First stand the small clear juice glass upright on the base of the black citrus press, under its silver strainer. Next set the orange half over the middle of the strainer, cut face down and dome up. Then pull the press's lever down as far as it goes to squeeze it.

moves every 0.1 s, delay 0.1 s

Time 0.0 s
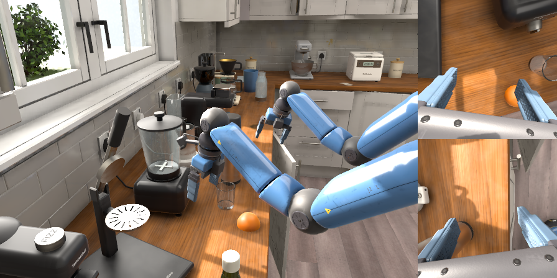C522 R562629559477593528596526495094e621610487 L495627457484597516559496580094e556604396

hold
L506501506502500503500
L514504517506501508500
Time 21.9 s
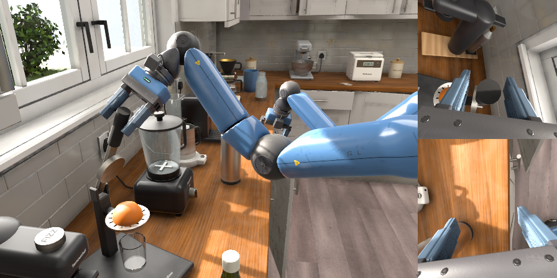C522 R562629559477593528596526494094e621610487 L449559414436563456424453545055e535574403

hold
hold
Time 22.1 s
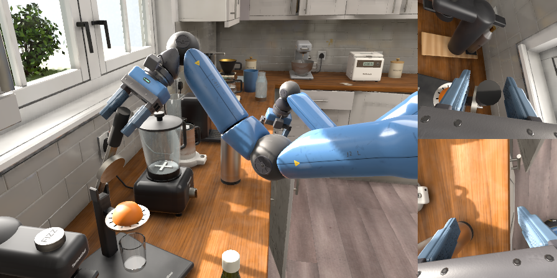C522 R562629559477593528596526495094e620610487 L449559414436563456424453545055e535574402

hold
hold
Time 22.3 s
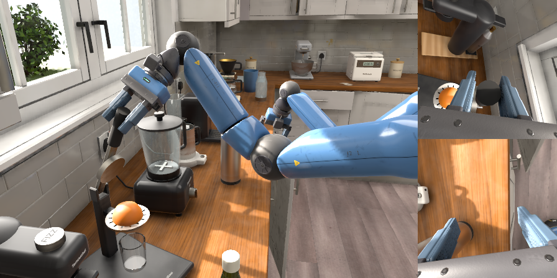C522 R562629559477593528596526495094e620610487 L449559414436563456424453545033e535574402

hold
L502503499501500501500
L505508498502500503500
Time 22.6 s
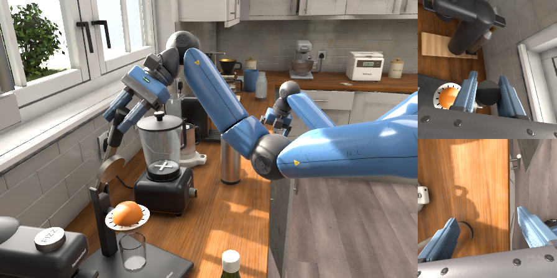C522 R562629559477593528596526495094e620610487 L449559414436563456424453545033e535574402

L511515494504500507500
L518522490506500511500
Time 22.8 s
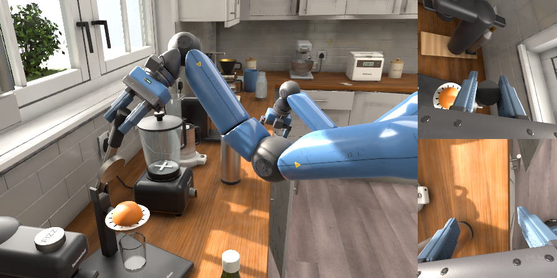C522 R562629559477593528596526495094e620610487 L450560413435562456425451544033e536576402

L522527487508500514500
L523530487509500514500
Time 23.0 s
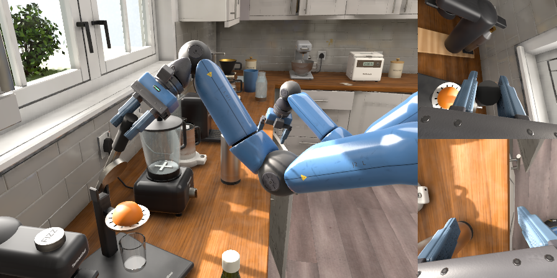C522 R562629559477593528596526495094e620610487 L454563411429558459430442541033e540585400

L521532488508500514500
L519533489508500514500
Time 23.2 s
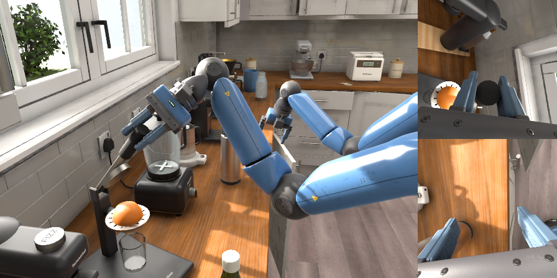C522 R562629559477593528596526495094e621610487 L460568408422551464437431537033e547597395

L518535490509500514500
L516536491509500514500
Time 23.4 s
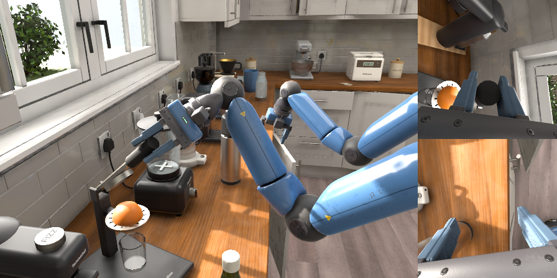C522 R562629559477593528596526495094e620610487 L465574405417544467446422532033e555607390

L514537493509500514500
L512538494509500514500
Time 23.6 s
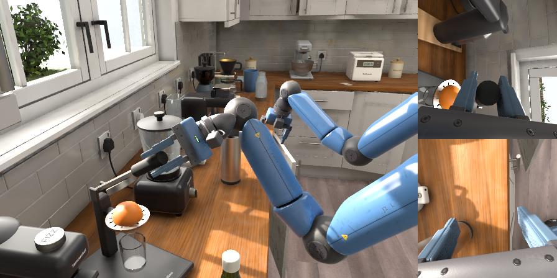C522 R562629559477593528596526495094e621610487 L469580403412536470456414526033e563615383

L510539495509500514500
L508540496509500514500
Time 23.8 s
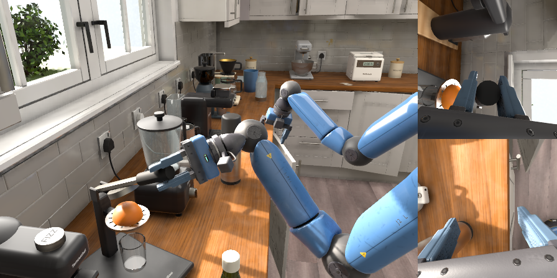C522 R562629559477593528596526495094e620610487 L472587401408527472466408520033e572621376

L506541497509500515500
L504541498509500515500
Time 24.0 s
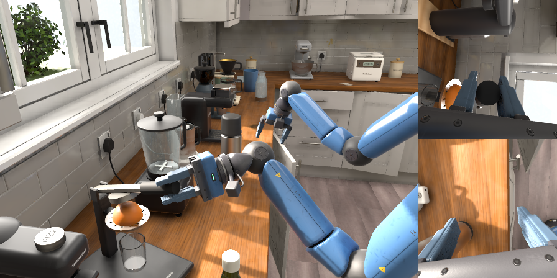C522 R562629559477593528596526495094e621610487 L474595399405518473477404513033e580625370

L502533499506500511500
L500519501503501504500
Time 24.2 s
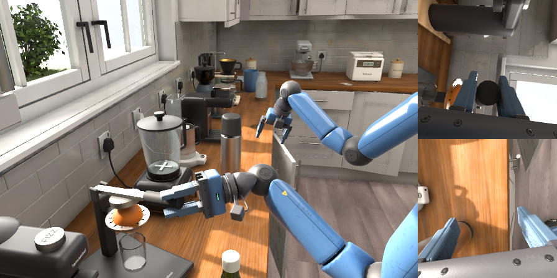C522 R562629559477593528596526495094e621610487 L475602399404508474489401507033e586628364

hold
L499506501500500499500
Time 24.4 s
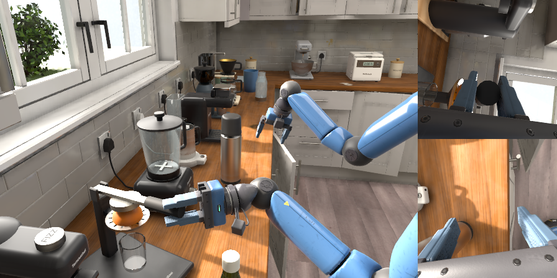C522 R562629559477593528596526495094e621610487 L476606398403505474494400504033e588628363

hold
hold
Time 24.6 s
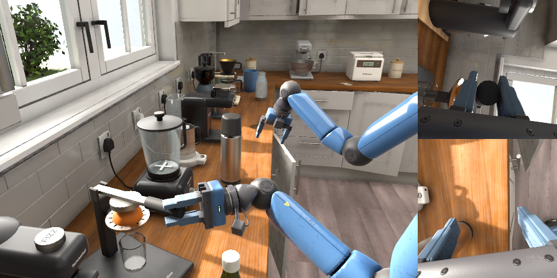C522 R562629559477593528596526495094e620610487 L476606398403505475494400504033e588628363

L499513501502500502509
L499520501504500505500
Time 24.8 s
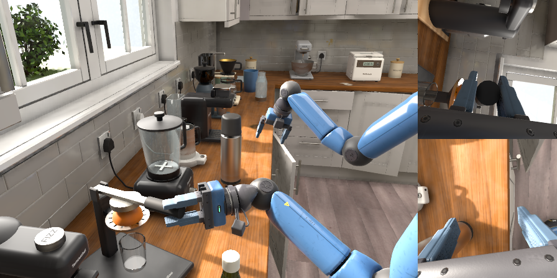C522 R562629559477593528596526495094e620610487 L476606398403504475494400504033e588628363

L499524501504500506500
L499526501505500506500
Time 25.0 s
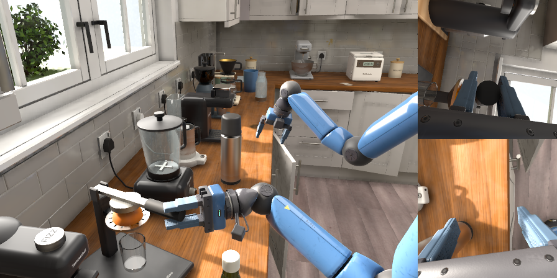C522 R562629559476593528596526495094e620610487 L476608398403501475499400502033e589628362

L499528502505500506500
L499531501504500506500
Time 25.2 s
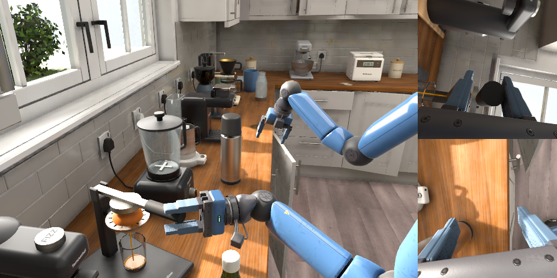C522 R562629559476593528596526495094e620610487 L476610399403496474505400498045e590629361

L499527501
L499523501501501500506
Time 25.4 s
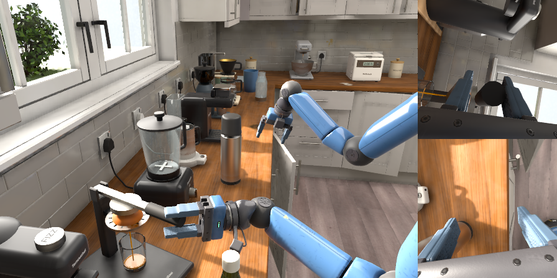C522 R563629559476593528596526495094e621610487 L475613399404491474511401495046e590629361

hold
L499519501501500499500
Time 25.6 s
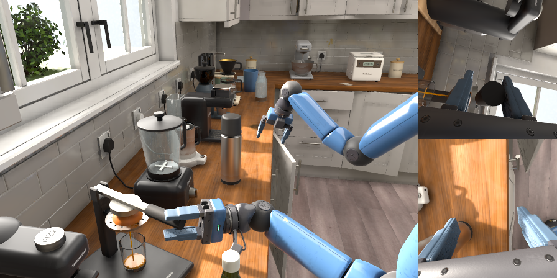C522 R563629559476593528596526495094e621610487 L475614399404491475511401495046e590629361

hold
hold
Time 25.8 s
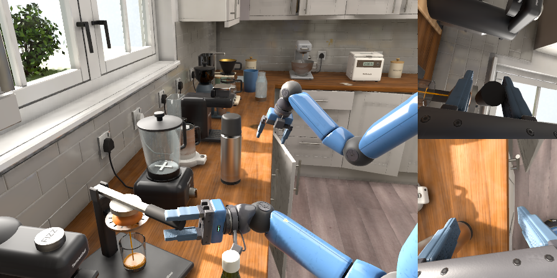C522 R563629559476593528596526495094e621610487 L475614399404491475511401495046e590629361

L499519501
L499520501501499500500
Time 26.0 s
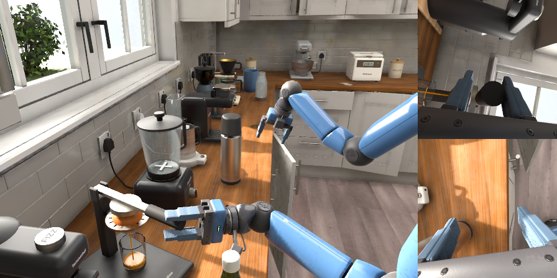C522 R563629559476593528596526495094e621610487 L475614399404491475511401494046e590629361

L499521501501499501500
L499522501501500501500
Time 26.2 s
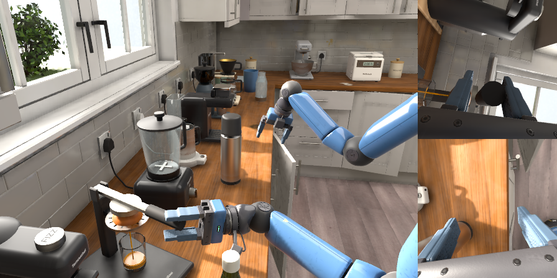C522 R563629559476593528596526495094e621610487 L475614399404490474512401494046e590629361

L499522501
L499522501
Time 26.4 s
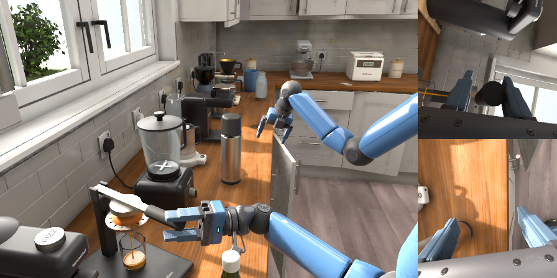C522 R563629559476593528596526495094e620610487 L475615399404489474513401494046e590629361

L499522501502500500500
L499522501
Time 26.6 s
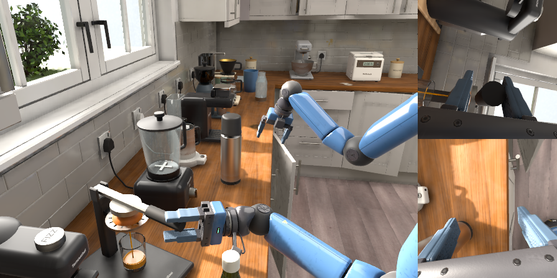C522 R563629559476593528596526495094e621610487 L475615399404489474513401494046e590629361

L499522501
hold
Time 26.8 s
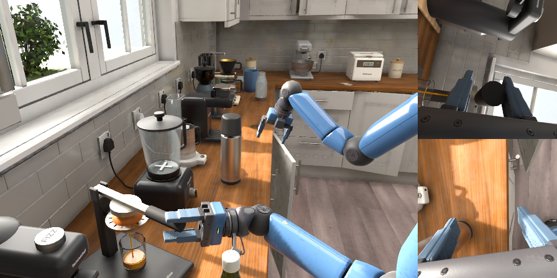C522 R563629559476593528596526495094e621610487 L475615399404488474514401493046e590629361

hold
L499522501
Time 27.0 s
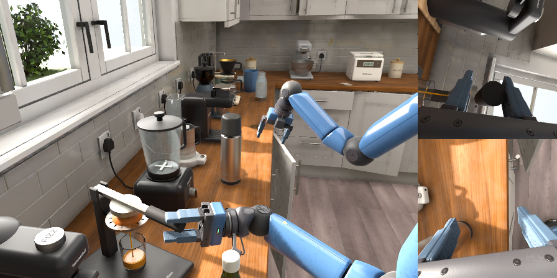C522 R563629559476593528596526495094e621610487 L475615399404488474514401493046e590629361

hold
hold
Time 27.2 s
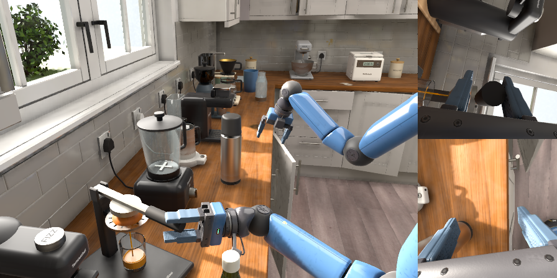C522 R563628559476593528596526495094e620610487 L475615399404488474514401493046e590629361

hold
L500501500497500492523
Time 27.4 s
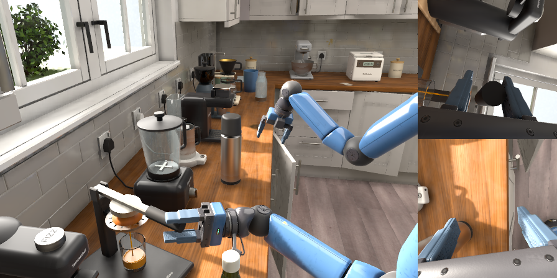C522 R563628559476593528596526495094e620610487 L475616399404488474514401493046e590629361

L501480500492500485500
L498462501491499484500
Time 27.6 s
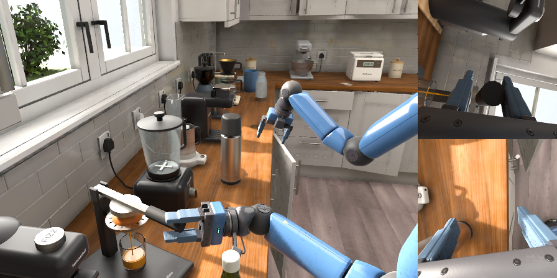C522 R563629559476593528596526495094e621611487 L475615399404490475512401493045e590629361

L495456504491500484500
L491456506491500484500
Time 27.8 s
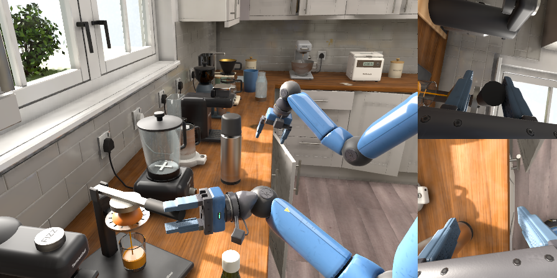C522 R562629559477593528596526495094e620611487 L476606399403503474497400502056e589629362

L489457507490500483500
L485459509490500483500
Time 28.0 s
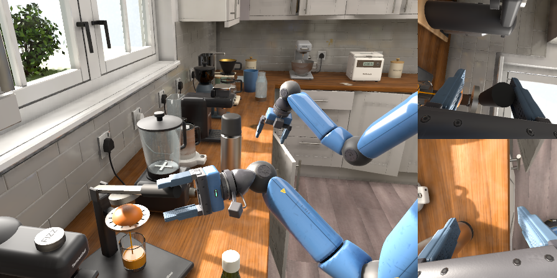C522 R562629559477593528596526495094e620610487 L474596400404513474485402509070e582626368

L481460511490500483500
L478462513490500483500
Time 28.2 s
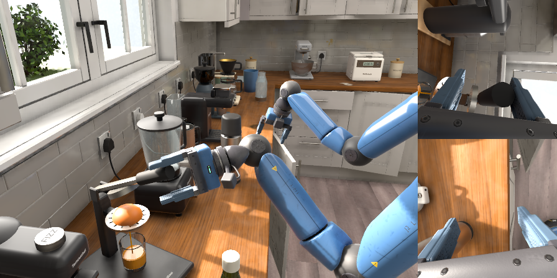C522 R562629559477593528596526495094e620610487 L471586402406523473472405516070e573622376

L475464515490500483500
L472467517490500483500
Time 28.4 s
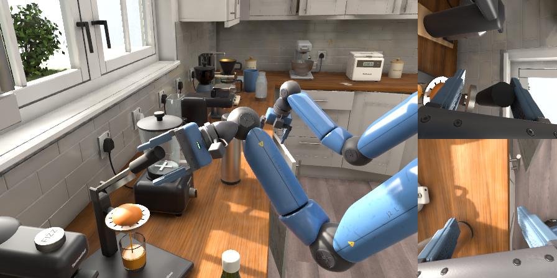C522 R562629559477593528596526495094e620610487 L466577404410533471460411523070e562614384

L470470517490500484500
L473477516491500484500
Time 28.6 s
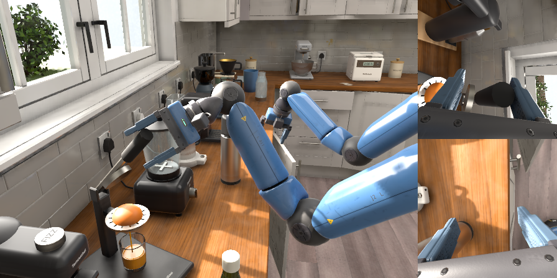C522 R562629559477593528596526495094e620610487 L460569408415542468449419530070e551603392

L479483515491500485500
L494488516494500490500
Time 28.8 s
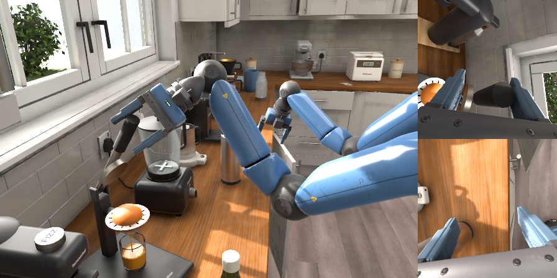C522 R562629559477593528596526495094e620610487 L453564412421549465440428535070e543592397

L511491520
L524489525
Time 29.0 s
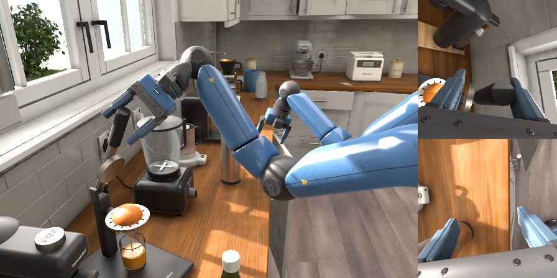C522 R561629559477593528596526495094e620610487 L451561415425554462433436538069e540584401

L531488524
L537492509
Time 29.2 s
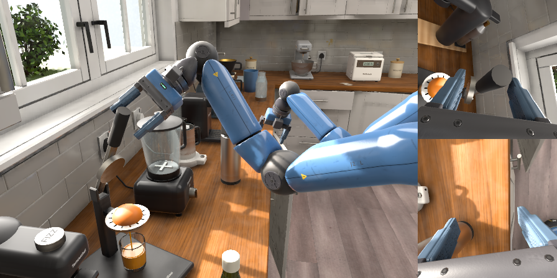C522 R561629559477593528597526495094e620610487 L456559420425554462434436539069e542583404

L538497491
L532500483
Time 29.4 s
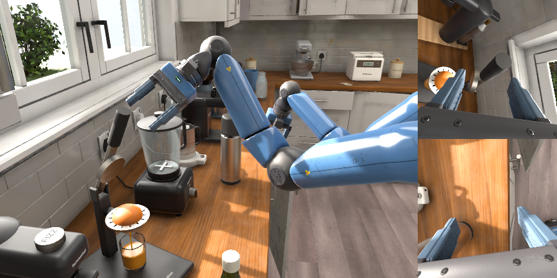C522 R562629559477593528596526494094e621610487 L464557423425554462434436539069e546584407

L524500484
L513500490
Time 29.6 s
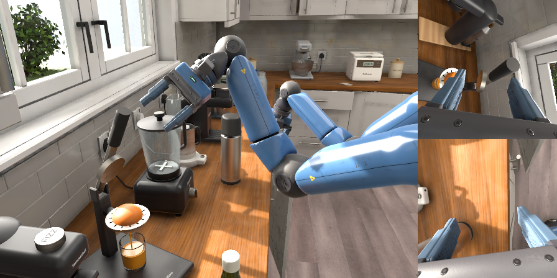C522 R562629559477593528596526494094e621610487 L471557420425554462434435539069e549589406

L504501496
hold
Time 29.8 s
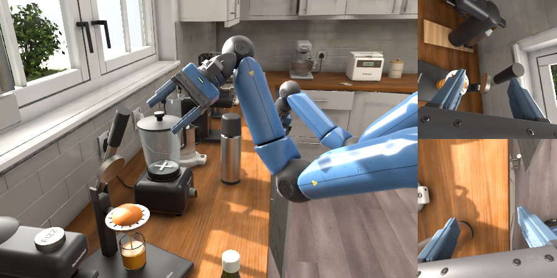C522 R562629559477593528596526495094e620610487 L475557417425554462434436539069e550590406

hold
hold
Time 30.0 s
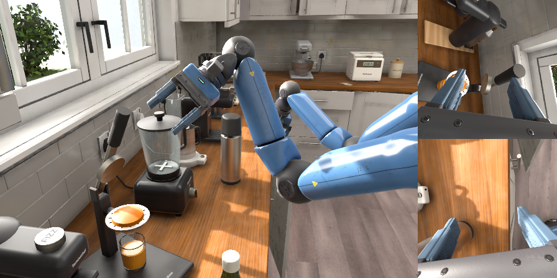C522 R562629559477593528596526495094e620610487 L475557417425554462434436539069e550591406

hold
hold
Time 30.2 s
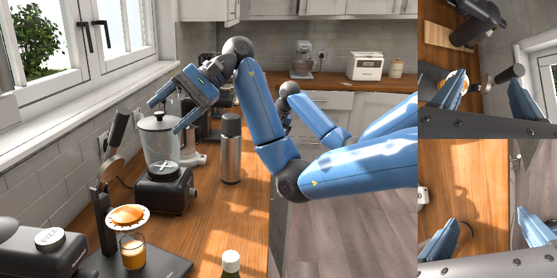C522 R562629559477593528596526494094e620610487 L475557418425554462434436539069e550590406

L501499499
hold
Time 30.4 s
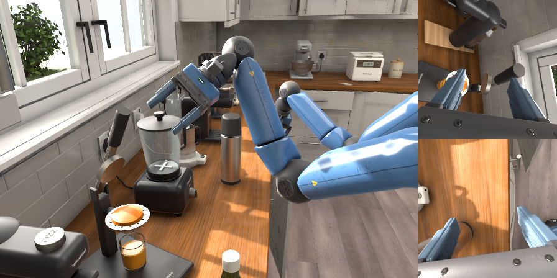C522 R562629559477593528596526495094e620610487 L475557417425554462434436539069e550590406

L500499500
hold
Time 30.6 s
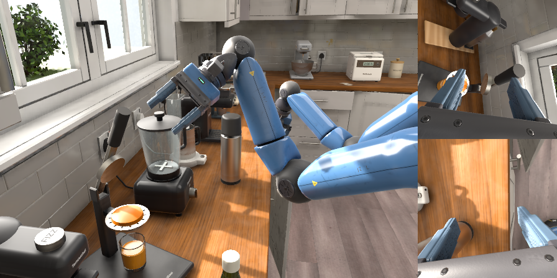C522 R562629559477593528596526495094e620610487 L475557417425554462434436538069e550590406

hold
hold
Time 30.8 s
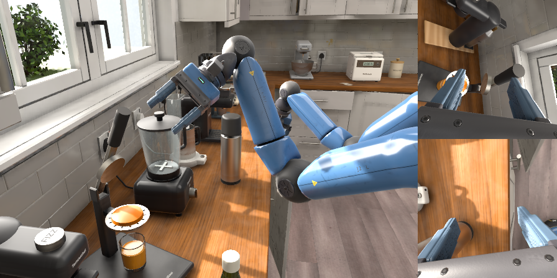C522 R562629559477593528596526495094e620610487 L475557417425554462434436539069e550590406

hold
hold
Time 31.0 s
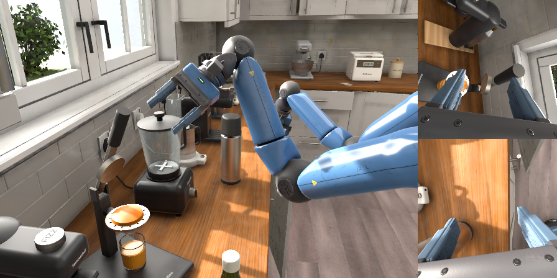C522 R562629559477593528596526495094e621610487 L475557417425554462434436539069e550590406

hold
hold
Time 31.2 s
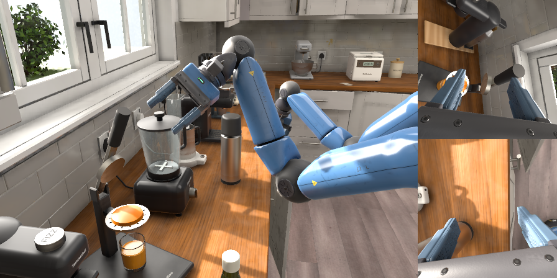C522 R562629559477593528596526495094e620610487 L475557417425554462434436539069e550590406

hold
hold
